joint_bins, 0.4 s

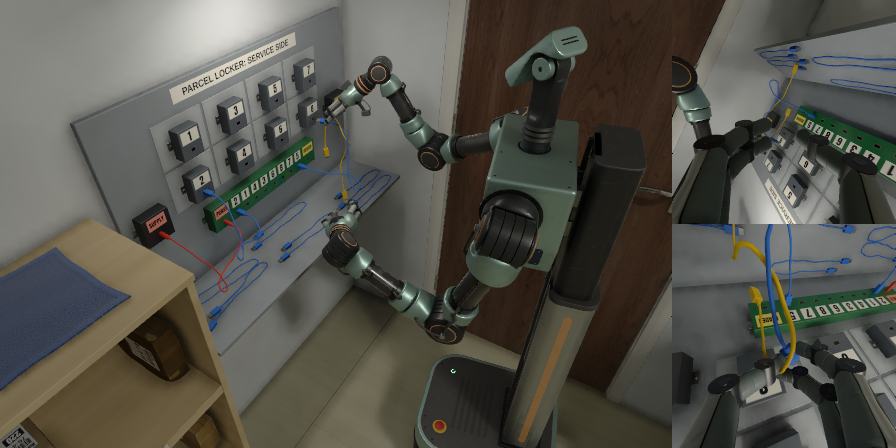R joints 51 18 97 28 -102 -73, 685 -299 1152, 70 16 -69, 4 96 27, 0, tips 0 -5 142, 12 19 149, -12 -4 140. L joints 11 -5 114 63 -82 -116, 523 8 1029, 36 -91 -22, 81 42 -41, 26, tips 0 22 145, 12 -22 147, -12 -21 146. Torso joints 681. Base. Camera 85 1007 1849, 33 -71 -62, -92 -38 -5

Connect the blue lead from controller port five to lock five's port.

109 141 125 137 149 127 0 128 124 131 128 132 130 128 130 130 128 128 128 128 128 128 54 128 128 128 128 128 128 128 128 128 128 128 128 128
